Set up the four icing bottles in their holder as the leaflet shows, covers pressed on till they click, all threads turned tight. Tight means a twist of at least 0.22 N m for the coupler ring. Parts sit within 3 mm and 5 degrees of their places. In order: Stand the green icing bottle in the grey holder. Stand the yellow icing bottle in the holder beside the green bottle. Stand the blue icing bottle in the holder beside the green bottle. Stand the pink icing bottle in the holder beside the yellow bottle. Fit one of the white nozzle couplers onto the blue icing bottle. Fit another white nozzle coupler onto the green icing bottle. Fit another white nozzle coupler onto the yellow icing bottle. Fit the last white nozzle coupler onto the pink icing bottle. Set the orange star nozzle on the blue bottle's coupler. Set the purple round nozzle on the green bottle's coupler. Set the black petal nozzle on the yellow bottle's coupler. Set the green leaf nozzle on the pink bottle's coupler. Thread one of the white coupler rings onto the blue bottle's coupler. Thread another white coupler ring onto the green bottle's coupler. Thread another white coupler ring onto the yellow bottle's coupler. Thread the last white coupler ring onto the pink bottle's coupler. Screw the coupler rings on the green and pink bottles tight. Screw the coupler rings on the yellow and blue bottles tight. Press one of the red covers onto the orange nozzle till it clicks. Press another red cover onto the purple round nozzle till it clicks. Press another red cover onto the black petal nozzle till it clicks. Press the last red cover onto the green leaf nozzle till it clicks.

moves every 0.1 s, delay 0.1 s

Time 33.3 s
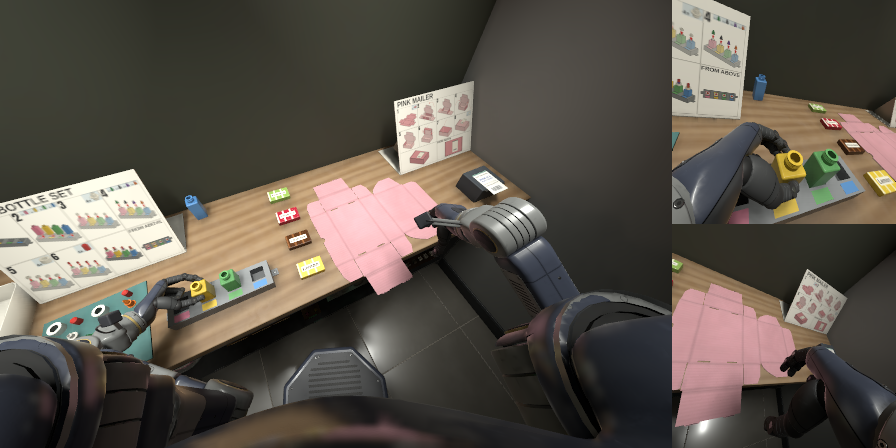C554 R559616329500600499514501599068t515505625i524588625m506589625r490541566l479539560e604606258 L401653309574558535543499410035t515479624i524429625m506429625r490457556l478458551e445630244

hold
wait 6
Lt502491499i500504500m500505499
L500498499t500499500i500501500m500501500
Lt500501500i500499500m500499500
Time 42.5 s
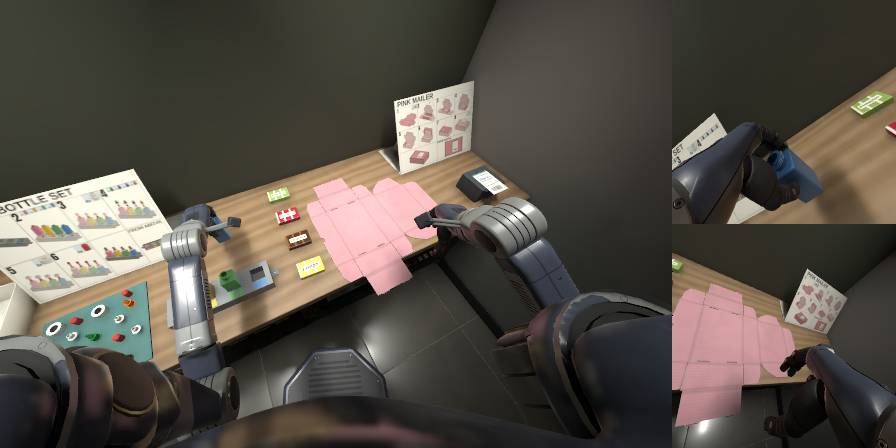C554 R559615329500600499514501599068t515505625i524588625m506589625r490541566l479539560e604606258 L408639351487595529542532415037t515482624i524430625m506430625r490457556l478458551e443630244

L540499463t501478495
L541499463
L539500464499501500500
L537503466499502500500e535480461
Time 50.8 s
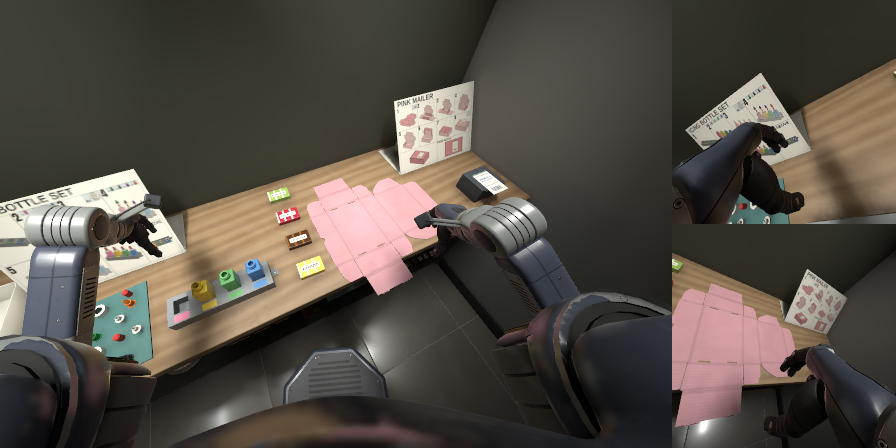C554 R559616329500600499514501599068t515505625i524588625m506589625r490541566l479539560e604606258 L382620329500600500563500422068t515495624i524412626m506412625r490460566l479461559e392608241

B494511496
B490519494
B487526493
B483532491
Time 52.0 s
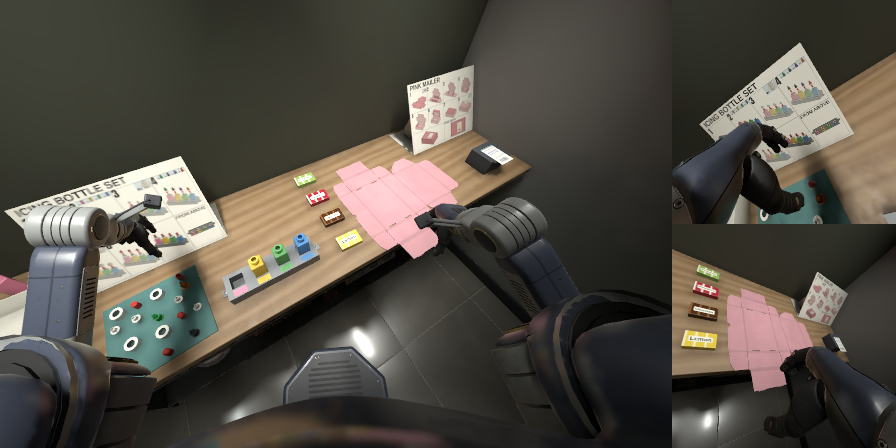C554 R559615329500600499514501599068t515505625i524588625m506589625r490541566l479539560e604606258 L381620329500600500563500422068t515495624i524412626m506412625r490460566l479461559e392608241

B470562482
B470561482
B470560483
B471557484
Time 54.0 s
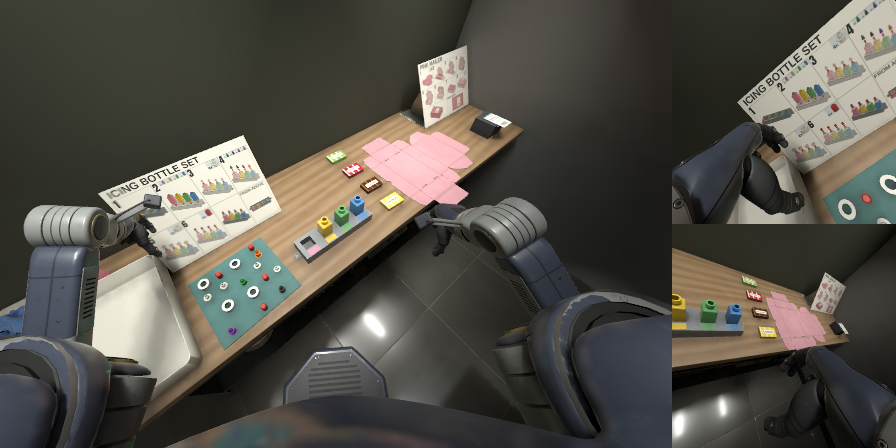C554 R559615329500600499514501599068t515505625i524588625m506589625r490541566l479539560e604606258 L380620329500600500564500423068t515495624i524412626m506412625r490460566l479461559e393608241

L468501491500491500500
L459502490500489500500e496495494
L454503490500488500500e494493495
L453504491501488500500e494493499
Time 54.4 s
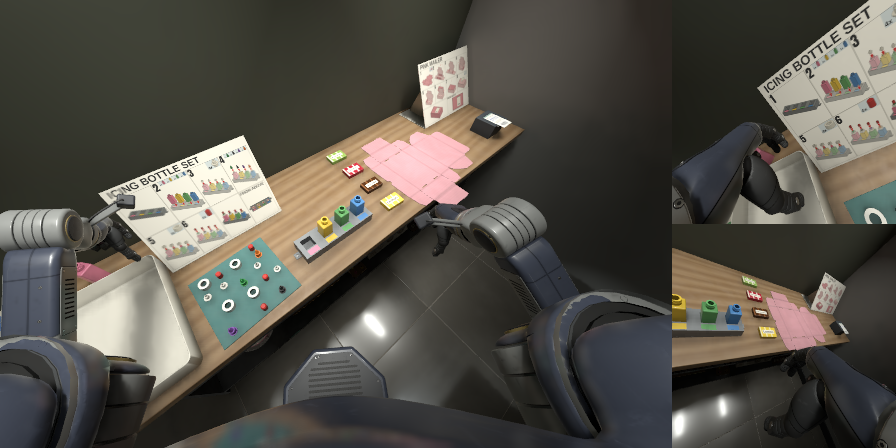C554 R559616329500600499514501599068t515505625i524588625m506589625r490541566l479539560e604606258 L363621325500600499576499434068t515495624i524412626m506412625r490460566l479461559e391606239

L454505493501488501500e493494501
L454506494500488501500e492493504
L454507495500488501500e492492507
L455508496500488501500e492491508
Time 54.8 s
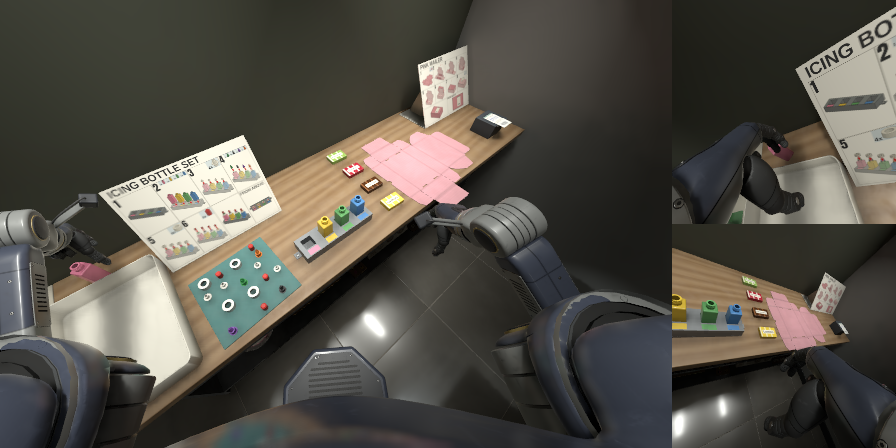C554 R559615329500600499514501599068t515505625i524588625m506589625r490541566l479539560e604606258 L342624323500600500586499449068t515495624i524412626m506412625r490460566l479461559e388603240

L455510497500488501500e492490510
L456513498501489501500e492490513
L457517500501488501500e492490516
L459520501500488501500
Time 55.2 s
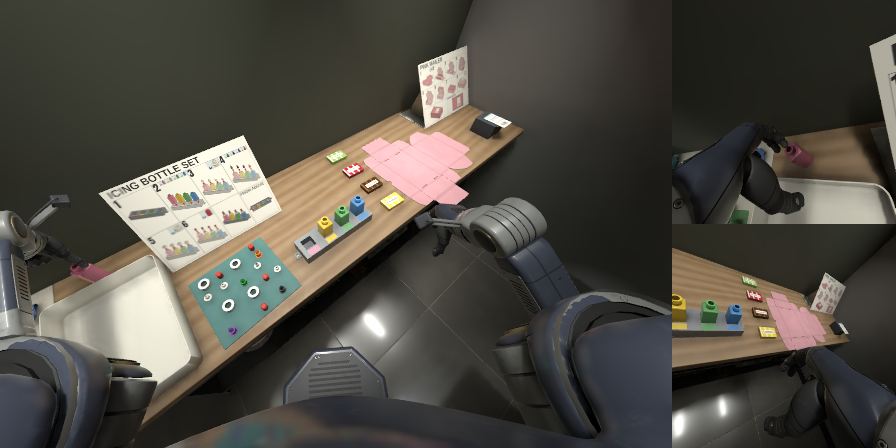C554 R559616329500600499514501599068t515505625i524588625m506589625r490541566l479539560e604606258 L322631323500600500594500466068t515495625i524412626m506412625r490460566l479461559e384598246

L465523504500488501500
L472525505501489501500
L481522505501490501500
L490517505500492501500
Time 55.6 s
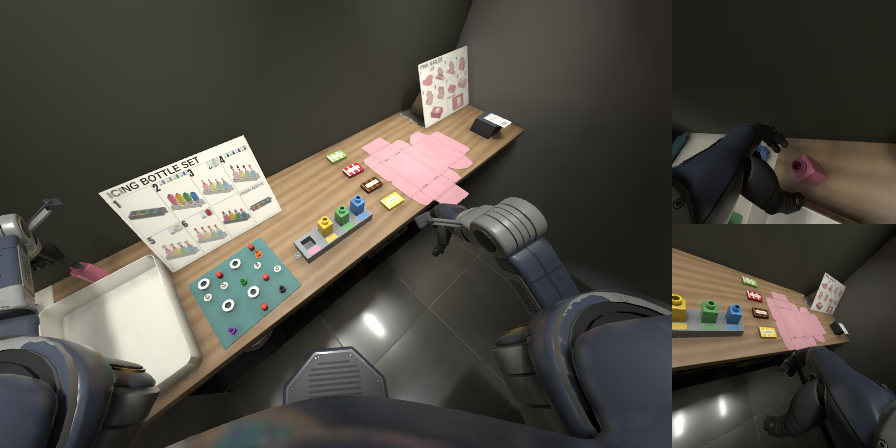C554 R559615329500600499514501599068t515505625i524588625m506589625r490541566l479539560e604606258 L309640324501600500598499480068t515495625i524412626m506412625r490460566l479461559e382595254

L497511503
L501505500500499501500
L502502499
hold
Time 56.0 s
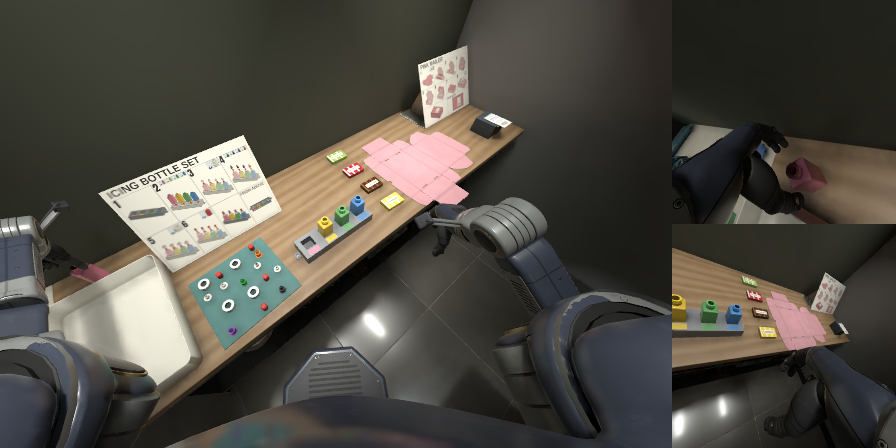C554 R559615329500600499514501599068t515505625i524588625m506589625r490541566l479539560e604606258 L307645325500600500599500486068t515495625i524412626m506412625r490460566l479461559e383594259

hold
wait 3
L502498499
hold
hold
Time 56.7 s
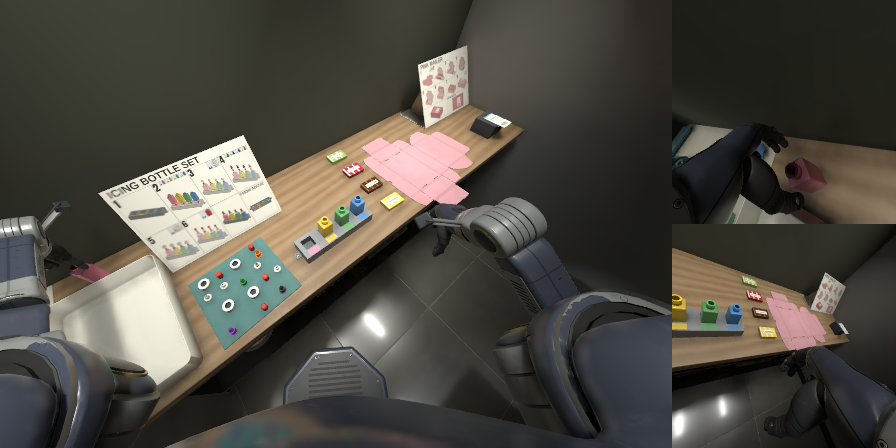C554 R559615329500600499514501599068t515505625i524588625m506589625r490541566l479539560e604606258 L308645326500600500599500486068t515495625i524412626m506412625r490460566l479461559e383594259

hold
L502512499t500492500i500508500m500508500
L503523498t500488500i500512500m500512500
L503523499t500489500i500511500m500512500
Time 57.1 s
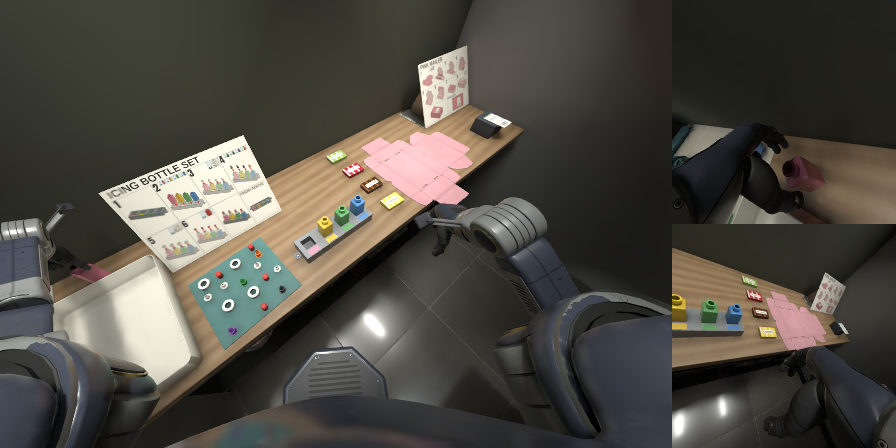C554 R559615329500600499514501599068t515505625i524588625m506589625r490541566l479539560e604606258 L308648325500600500599500486060t515491625i524416626m506416625r490460566l479461559e383595259

L501516499t500490500i500512500m500512500
L500508499t500491500i500506500m500505500
L501502499t500498500i500505500m500499500
Lt500496499i499504499m500502499
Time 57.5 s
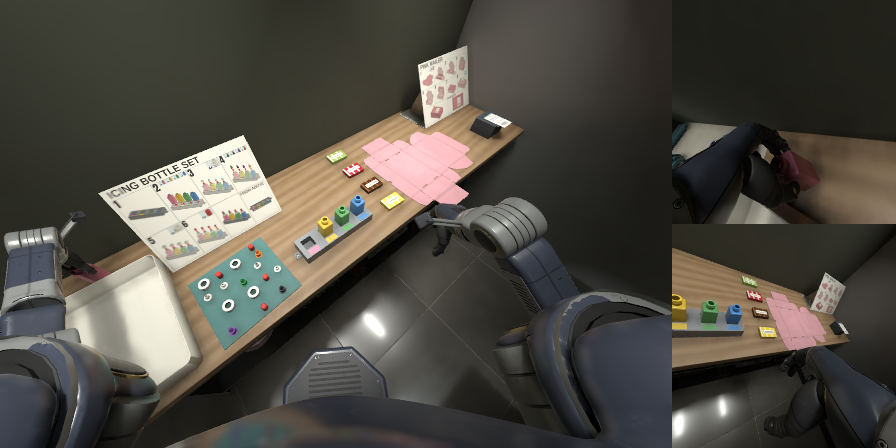C554 R559615329500600499514501599068t515505625i524588625m506589625r490541566l479539560e604606258 L308655325500600500599500486038t515480625i524428626m506427625r490460566l479461559e385597260

Lt501483496i498510498m500509498r500500498l500500498
Lt503471491i498516495m500515495r500500497
Lt503471491i498516496m500514496r500500497l501500497
L501497499t503473492r500500497
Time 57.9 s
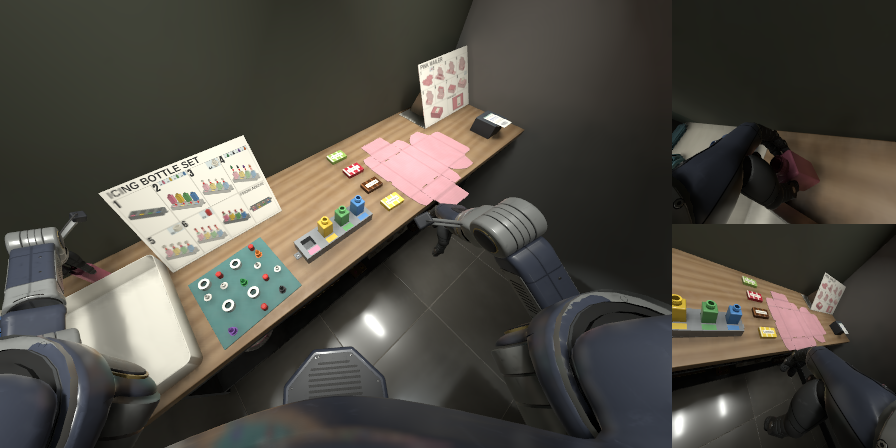C554 R559615329500600499514501599068t515505625i524588625m506589625r490541566l479539560e604606258 L308655325500600500599500486034t515479624i524430625m507429625r490460563l479461557e385597260

L501488499t502474493r500500497l501499498
L501475499t502477494i499514497m499512497r500500497l500500498e494493494
L504461498500501500500t502480495i499512497m499510497r500500497l500500498
L510453496500502500500t502483496i499510498m499509497r500500497l500500498
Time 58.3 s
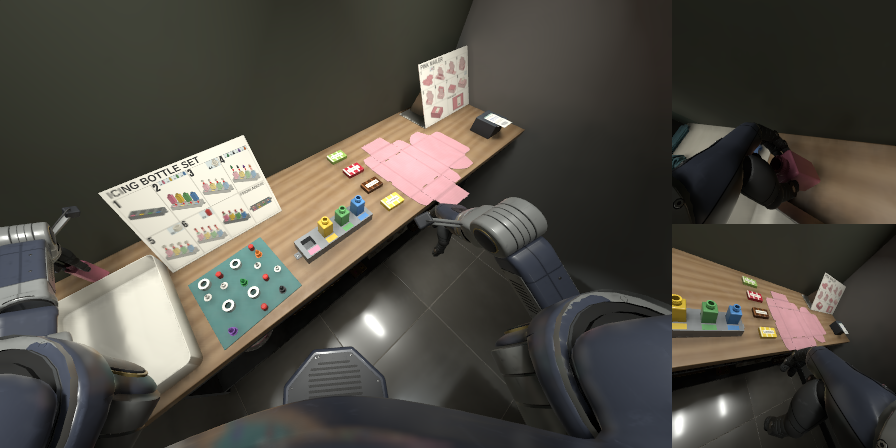C554 R560615329500600499514501599068t515505625i524588625m506589625r490541566l479539560e605606257 L309645325500600500599500485035t515479624i524430626m506429625r490460560l479460554e383595257

L523457497501504500500t501486497i499509498m500507498l500499498
L537466499500506500500t501488497i499508498m500506498r500499498l500499498
L546475501500506499500t501489498e505509485
L549482504500506499500t501488497l500499499e506509488
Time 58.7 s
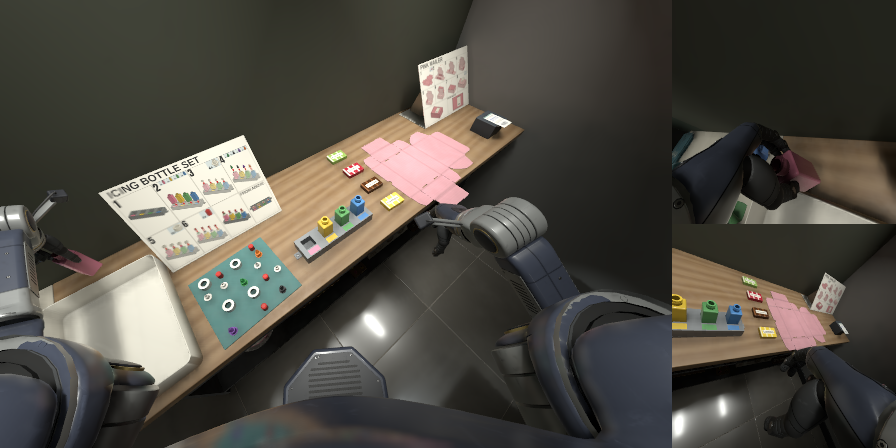C554 R559615329500600499514501599068t515505625i524588625m506589625r490541566l479539560e604606258 L323630325500600501598501478035t515480624i524430625m506430625r491459557l479459552e384598250

L551488505500506500500t501483497i499509498m500507498r499499499l500499499e508511492
L552491505499506500500t501481496m500508498e509512495
L552492506499507499500t502479496i499510498r499499499e509511498
L552494506500506499500t502480496m499509497r500498499e509510501
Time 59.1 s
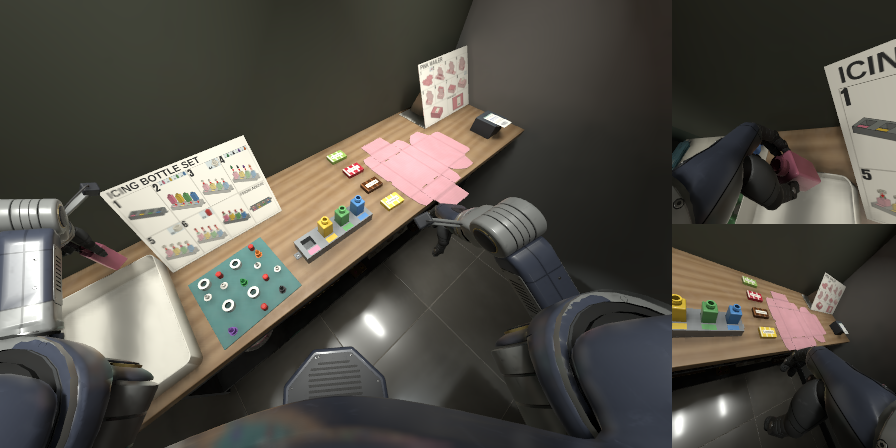C554 R559615329500600499514501599068t515505625i524588625m506589625r490541566l479539560e604606258 L345626328499600500595501469035t515480624i524430625m506429625r490459557l478458551e388603247

L552496507500506499500t502482496e509510502
L553497507500506499500t501483496i499510498m500509497e509510505
L552498507500506499500t501484497i499509498m500508498e508509507
L552499508500506500500t501485497m500507498e507507509
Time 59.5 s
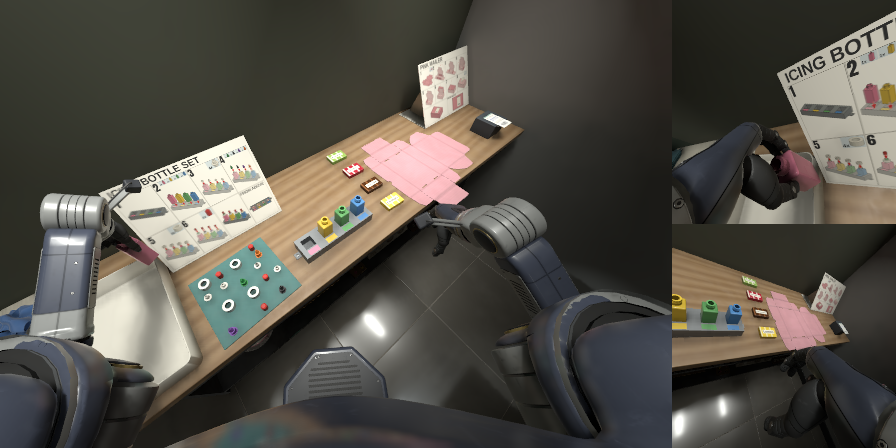C554 R559616329500600499514501599068t515505625i524588625m506589625r490541566l479539560e604606258 L365625330500600501592500461035t515480624i524430626m506430625r490457556l478458551e391607248

L552500508499506500500t501486497i499508498e507506511
L552500507499507499500e508506514
L551501507500507499500e508506515
L551502508500506500500e507504517
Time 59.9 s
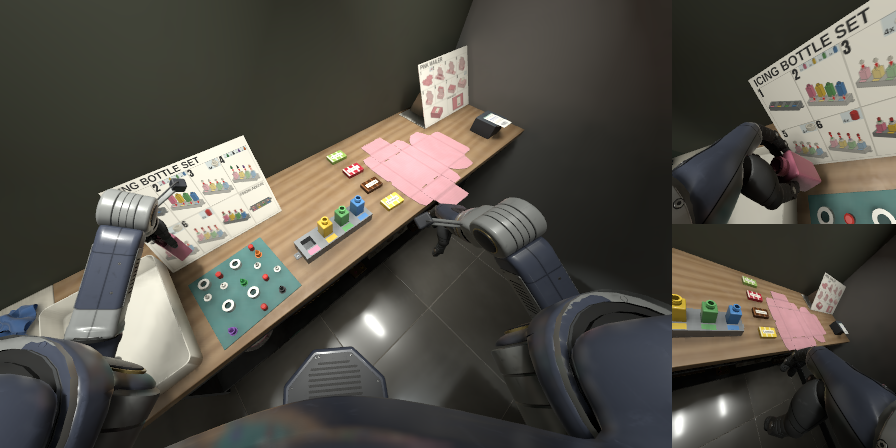C554 R559615329500600499514501599068t515505625i524588625m506589625r490541566l479539560e604606258 L391625334500600500587500451035t515480624i524430625m506430625r490457556l478458551e395611254

L551502508500506500500e508503520
L550502508500506499500e509503522
L550503509500506499500e510502525
L550504509500506500500e511501526
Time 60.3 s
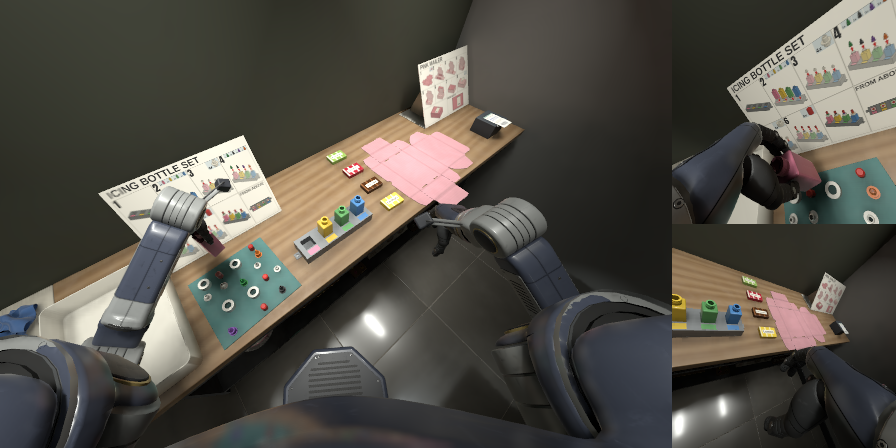C554 R559615329500600499514501599068t515505625i524588625m506589625r490541566l479539560e604606258 L413627339500600500583500444035t515480624i524430625m506430625r490457556l478458551e399612263

L551504508500506500500e513500527
L550504508500506500500e515499528
L550505509500506499500e517499529
L550505510500506499500e519498529
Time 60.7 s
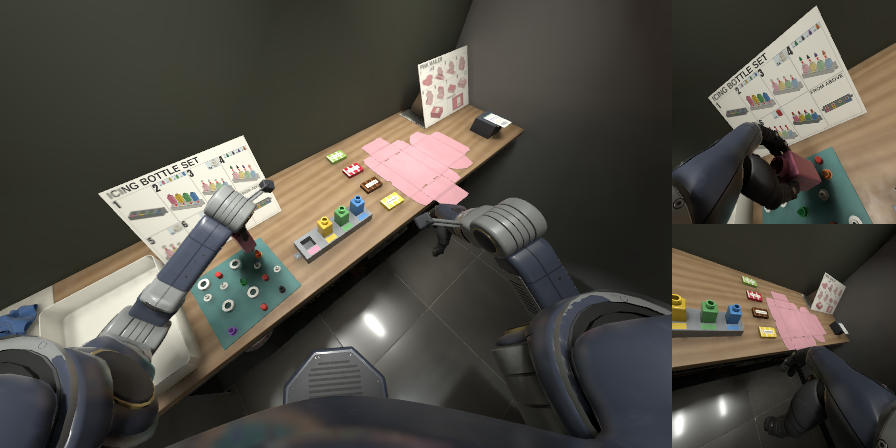C554 R559616329500600499514501599068t515505625i524588625m506589625r490541566l479539560e604606257 L436629343500600500577500436035t515480624i524430625m506430625r490457556l478458551e406612276

L549506510500506500500e521497528
L549507510500506500500e523496527
L549507511500506499500e524496526
L548508511500506499500e525495525
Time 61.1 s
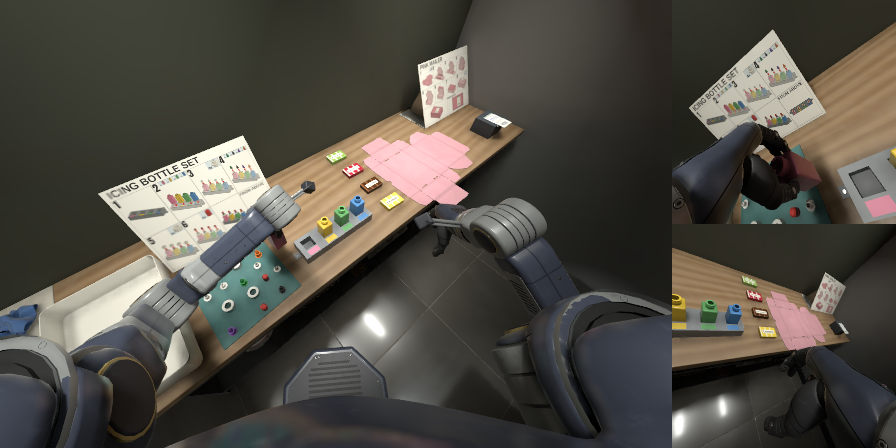C554 R559616329500600499514501599068t515505625i524588625m506589625r490541566l479539560e604606257 L458633348500600500571500430035t515480624i524430625m506430625r490457556l478458551e416610288

L544510512501507500500e525494521
L538511513501506500500e522495517
L523513509500505499500e513498508
L509515505500504499500e503502499
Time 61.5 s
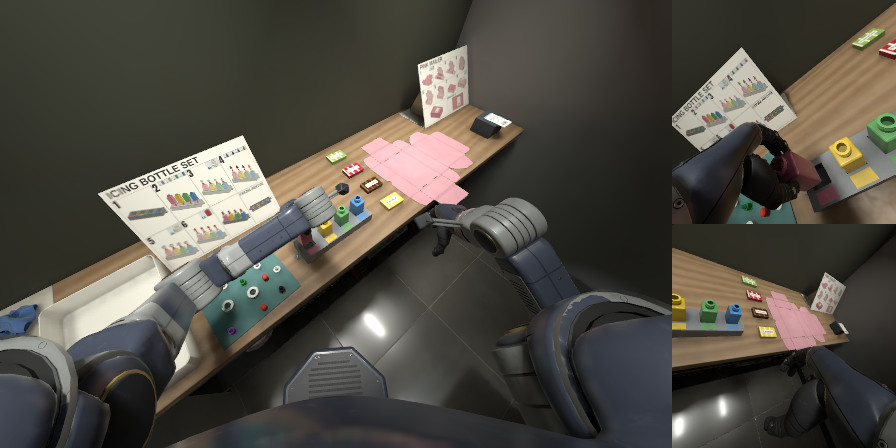C554 R559616329500600499514501599068t515505625i524588625m506589625r490541566l479539560e603606257 L474638353500600500564500424035t515480624i524430625m506430625r490457556l478458551e425608295

L501511501
L498506499
hold
hold
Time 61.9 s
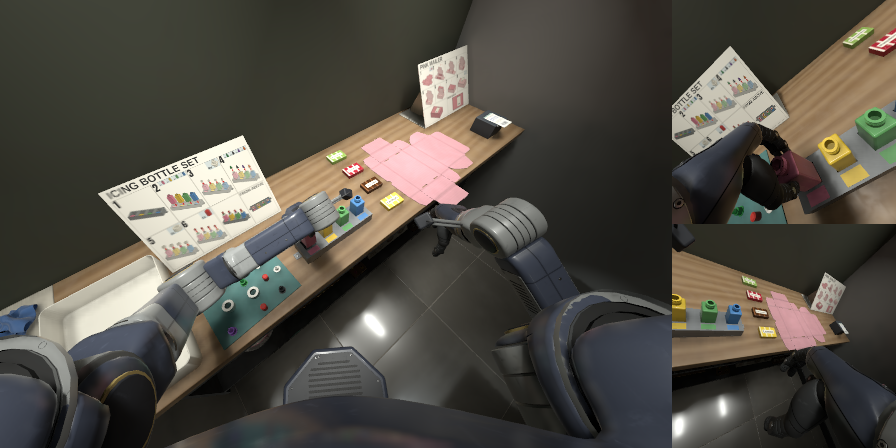C554 R559616329500600499514501599068t515505625i524588625m506589625r490541566l479539560e604606257 L475642354500600500563500422035t515480624i524430625m506430625r490457556l478458551e426609294

hold
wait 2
L498499499
L497499498
hold
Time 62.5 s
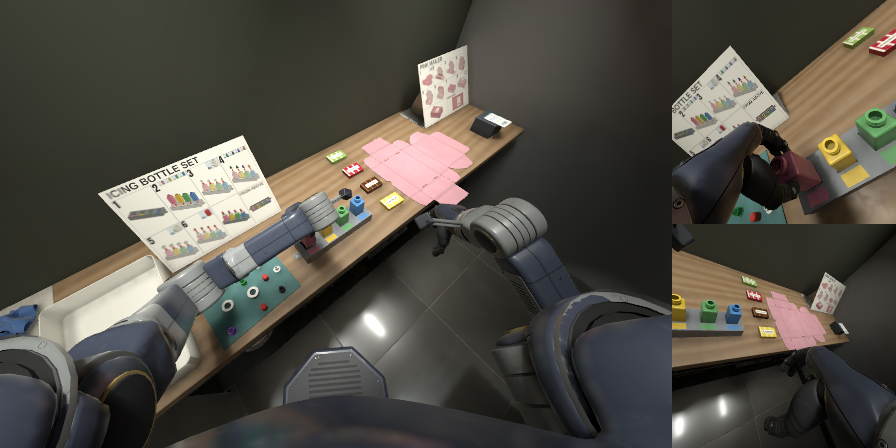C554 R559616329500600499514501599068t515505625i524588625m506589625r490541566l479539560e604606257 L474642354500600500563500422035t515480624i524430625m506430625r490457556l478458551e425609294

hold
hold
L499499499500501501500
L499499500500501502500
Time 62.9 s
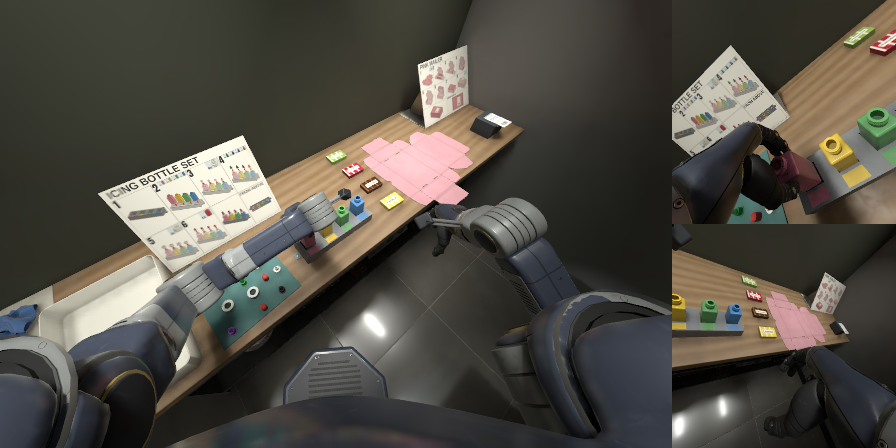C554 R559616329500600499514501599068t515505625i524588625m506589625r490541566l479539560e604606257 L474642353500600500563500422035t515480624i524430625m506430625r490457556l478458551e425609293

L499501500500500502500
L499503499
L499504499
L499505499
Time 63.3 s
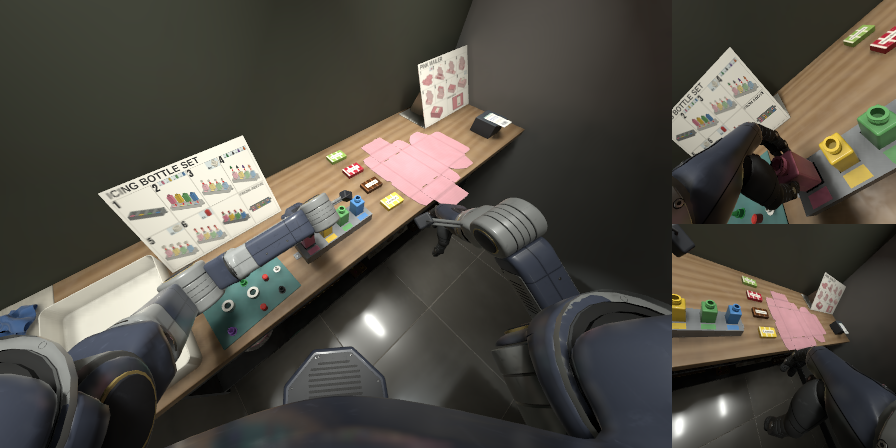C554 R559616329500600499514501599068t515505625i524588625m506589625r490541566l479539560e604606257 L474643354498600500563501422035t515480624i524430625m506430625r490457556l478458551e425609294

L499505499
L499505499
L499504499t501485497m499508497
L499504498
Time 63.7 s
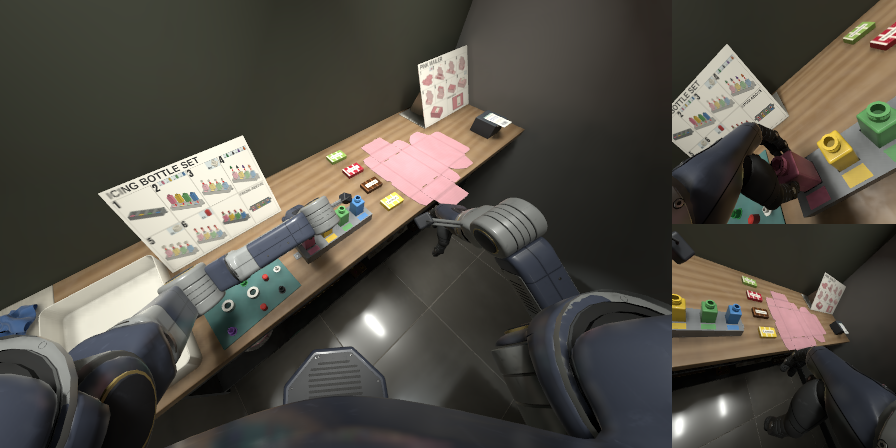C554 R559616329500600499514501599068t515505625i524588625m506589625r490541566l479539560e604606257 L474646354498600500563501422035t515480624i524430625m506430625r490457556l478458551e426610293

L499505498
L499505499
L500504499t501484497
L500504499
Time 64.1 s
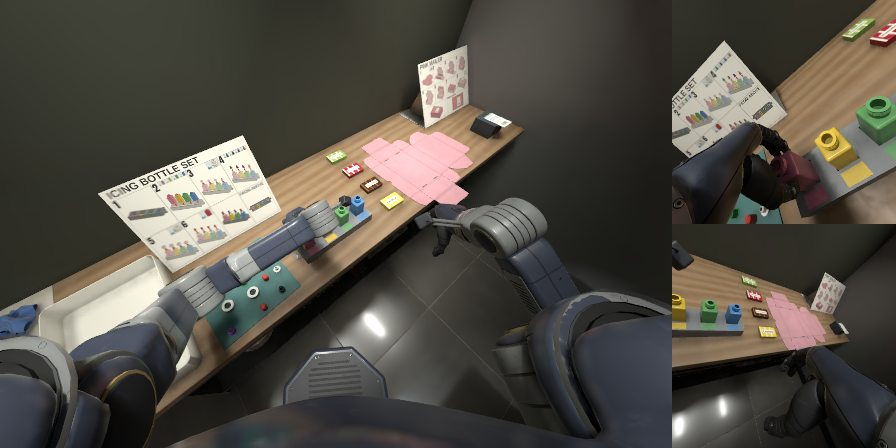C554 R559616329500600499514501599068t515505625i524588625m506589625r490541566l479539560e604606257 L474648354498600500563501422035t515480624i524430625m505430625r490457556l478458551e426611292

L500505499m500508497
L499505499
L499504499
L499504499
